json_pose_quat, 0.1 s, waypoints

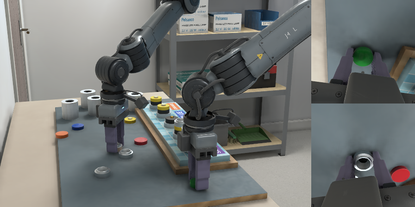R 319 20 31, 0 0 -100, -52 -85 0, 36. L 169 276 31, 0 1 -100, 0 -100 -1, 37. Base. Camera 467 1105 474, -23 -93 -29, -97 24 -1
{"right": {"position": [0.319, 0.020, 0.031], "rotation": [0.001, 0.963, -0.271, -0.001], "gripper": 0.036}, "left": {"position": [0.169, 0.276, 0.031], "rotation": [0.003, -1.000, 0.001, 0.001], "gripper": 0.037}, "base": [0.000, 0.000, 0.000]}

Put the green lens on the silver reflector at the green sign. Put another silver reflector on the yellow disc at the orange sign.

{"right": {"position": [0.274, -0.039, 0.059], "rotation": [-0.002, 0.963, -0.270, 0.000], "gripper": 0.029}, "left": {"position": [0.164, 0.257, 0.099], "rotation": [0.002, -1.000, 0.001, 0.001], "gripper": 0.030}, "base": [0.001, 0.001, 0.000]}
